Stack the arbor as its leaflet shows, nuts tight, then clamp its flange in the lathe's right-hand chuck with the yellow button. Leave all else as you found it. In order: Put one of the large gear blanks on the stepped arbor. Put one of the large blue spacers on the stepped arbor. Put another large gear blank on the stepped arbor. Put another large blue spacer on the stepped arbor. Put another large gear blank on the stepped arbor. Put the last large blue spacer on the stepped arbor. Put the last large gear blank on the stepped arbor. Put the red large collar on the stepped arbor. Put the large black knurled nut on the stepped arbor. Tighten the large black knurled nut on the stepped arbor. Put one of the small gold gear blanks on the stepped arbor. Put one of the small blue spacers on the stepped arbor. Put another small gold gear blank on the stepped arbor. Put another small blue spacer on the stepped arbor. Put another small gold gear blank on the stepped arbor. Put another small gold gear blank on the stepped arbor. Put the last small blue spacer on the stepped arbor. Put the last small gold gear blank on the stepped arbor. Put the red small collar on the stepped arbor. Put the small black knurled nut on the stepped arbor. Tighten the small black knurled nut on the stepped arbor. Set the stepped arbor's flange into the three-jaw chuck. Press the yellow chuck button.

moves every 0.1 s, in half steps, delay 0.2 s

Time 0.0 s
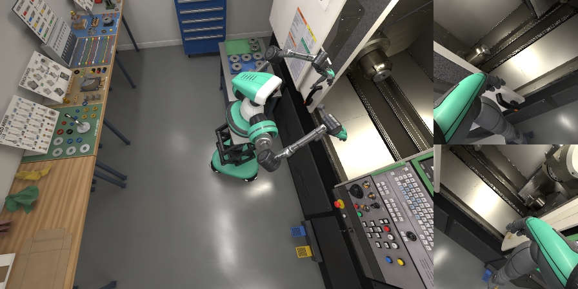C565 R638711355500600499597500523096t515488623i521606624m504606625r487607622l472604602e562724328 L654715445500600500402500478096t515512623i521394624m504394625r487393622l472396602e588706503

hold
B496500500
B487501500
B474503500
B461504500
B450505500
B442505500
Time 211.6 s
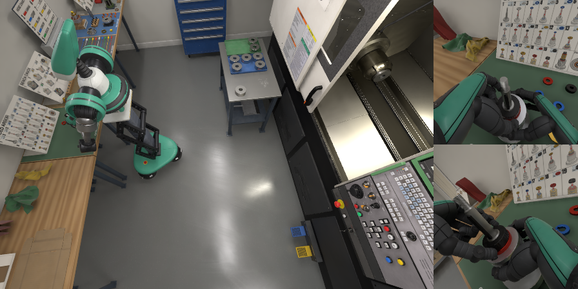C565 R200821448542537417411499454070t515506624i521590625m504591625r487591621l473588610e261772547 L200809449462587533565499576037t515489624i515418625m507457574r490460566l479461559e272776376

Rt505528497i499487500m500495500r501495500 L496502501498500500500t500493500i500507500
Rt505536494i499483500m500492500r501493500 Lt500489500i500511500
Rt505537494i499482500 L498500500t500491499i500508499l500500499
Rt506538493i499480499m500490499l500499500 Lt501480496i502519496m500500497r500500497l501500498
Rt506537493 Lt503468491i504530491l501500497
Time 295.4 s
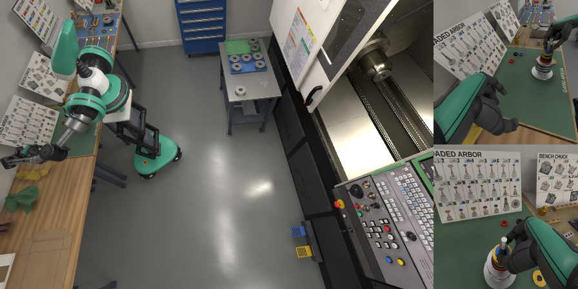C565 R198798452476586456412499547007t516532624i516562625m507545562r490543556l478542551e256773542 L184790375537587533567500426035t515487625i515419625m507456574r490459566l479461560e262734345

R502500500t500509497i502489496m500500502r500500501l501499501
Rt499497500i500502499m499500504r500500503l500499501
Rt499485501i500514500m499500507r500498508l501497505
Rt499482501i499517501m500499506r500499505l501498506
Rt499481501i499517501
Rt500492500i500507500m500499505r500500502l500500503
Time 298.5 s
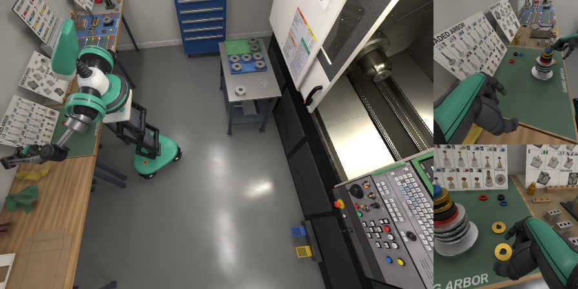C565 R213826482481587454408501538033t515514624i515580625m507544574r490540566l479539560e275757570 L184790375537587533567500426035t515487625i515419625m507456574r490459566l479461560e262734345

R483538506
R489534505
R498526502500500502500
R502514500
R502506500
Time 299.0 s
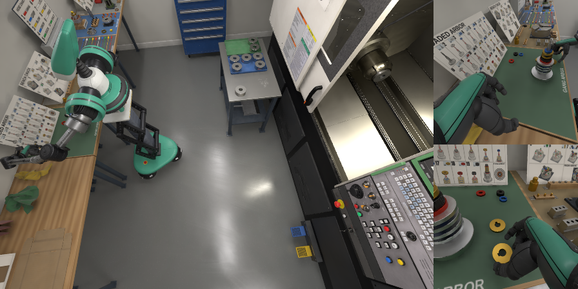C565 R209834483481587454408500538033t515514624i515580625m507544574r490540566l479539560e275760568 L184790375537587533567500426035t515487625i515419625m507456574r490459566l479461560e262734345

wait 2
Rt500503500i500497500
Rt500505500i500495500
hold
Rt500504500i500496500
Rt500504500i500496500
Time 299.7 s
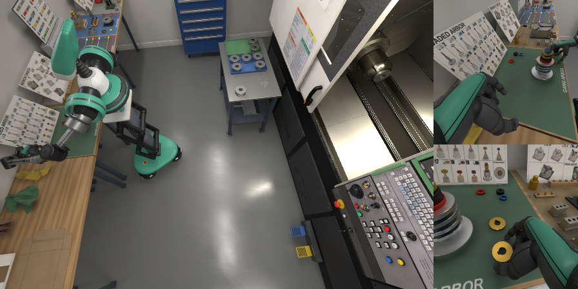C565 R210835483481586454408500538031t515515624i515579625m507544574r490540566l479539560e275761567 L184790375537587533567500426035t515487625i515419625m507456574r490459566l479461560e262734345

Rt500504500i500496500
Rt500504500i500496500
Rt500504500i500496500
Rt500504500i500496500
Rt500504500i500496500
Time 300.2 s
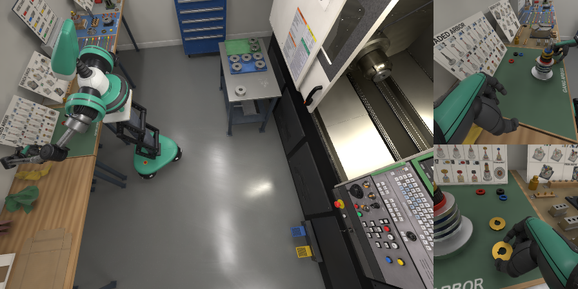C565 R210835483481587454408500538021t515522624i515572625m507544574r490540566l479539560e275761567 L184790375537587533567500426035t515487625i515419625m507456574r490459566l479461560e262734345

Rt500504500i500501500
Rt500501500
Rt500507499i500493499m500500499r500500499l500500499
Rt501513496i502485496m500500497r500500497l501500497
Rt501519494i502479494
Rm500500497r500500497
Rm500500497r500500497l501500497
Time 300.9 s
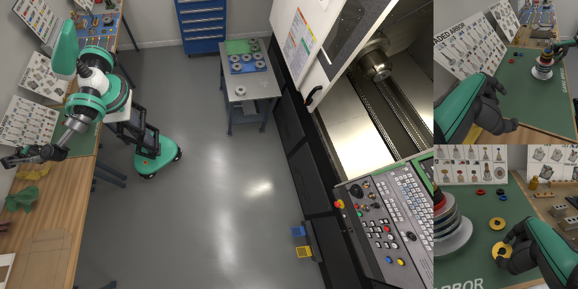C565 R210835483481586454408500538016t515526625i515570625m507544574r490540566l478539559e275761567 L184790375537587533567500426035t515487625i515419625m507456574r490459566l479461560e262734345

R500500500t502520494i503480494m500500497
Rm500500497r500500497
R500498500m500500497r500501497l500500498e492496501
R500482500
R498464502500498500500m500500497r500501497l500500498
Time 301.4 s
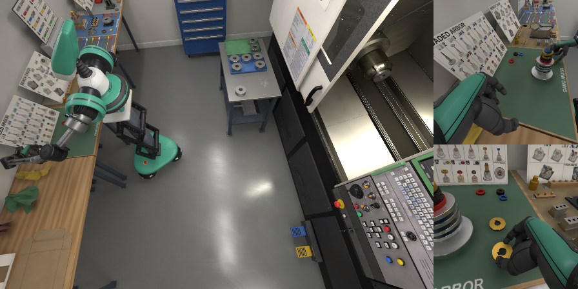C565 R210835483481587454408500538016t515526624i515569625m507544569r490540561l479539555e275761567 L184790375537587533567500426035t515487625i515419625m507456574r490459566l479461560e262734345

R493446505500488500500
R487436510500476500500m500500497r500501498l500501499
R478434515500460500500
R473440519500448500500
R471446521498442500500m500501499r500501499l500501499
